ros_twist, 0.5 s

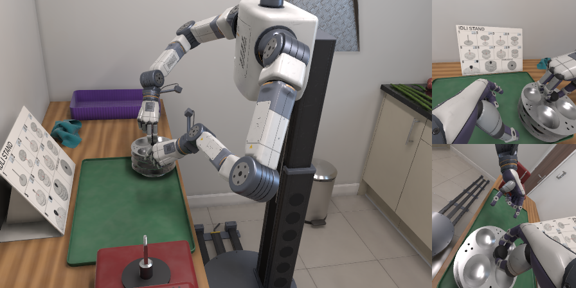R 403 -157 149, 1 0 -100, 17 99 0, 26, tips 15 26 124, 24 67 125, 5 66 125, -10 43 56, -22 42 51. L 386 -7 147, 7 -64 -77, -99 -11 0, 61, tips 15 5 124, 15 -98 125, 6 -44 74, -10 -41 66, -22 -39 60. Base. Camera 466 1201 862, -20 -86 -48, -98 19 6

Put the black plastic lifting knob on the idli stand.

right_twist: {linear: {x: 0.001, y: 0.000, z: -0.002}, angular: {x: 0.00, y: 0.00, z: 0.00}}
right_gripper: {position: 0.011}
right_thumb: {thumb_x: 0.000, thumb_y: 0.000, thumb_z: 0.000}
right_index: {index_x: 0.000, index_y: 0.000, index_z: 0.000}
right_middle: {middle_x: 0.000, middle_y: 0.000, middle_z: 0.000}
right_ring: {ring_x: 0.000, ring_y: 0.000, ring_z: 0.000}
right_little: {little_x: 0.000, little_y: 0.000, little_z: 0.000}
left_twist: {linear: {x: 0.000, y: 0.000, z: 0.000}, angular: {x: 0.00, y: 0.00, z: 0.00}}
left_gripper: {position: 0.061}
left_thumb: {thumb_x: 0.000, thumb_y: 0.000, thumb_z: 0.000}
left_index: {index_x: 0.000, index_y: 0.000, index_z: 0.000}
left_middle: {middle_x: 0.000, middle_y: 0.000, middle_z: 0.000}
left_ring: {ring_x: 0.000, ring_y: 0.000, ring_z: 0.000}
left_little: {little_x: 0.000, little_y: 0.000, little_z: 0.000}
cmd_vel: {linear: {x: 0.000, y: 0.000}, angular: {z: 0.000}}
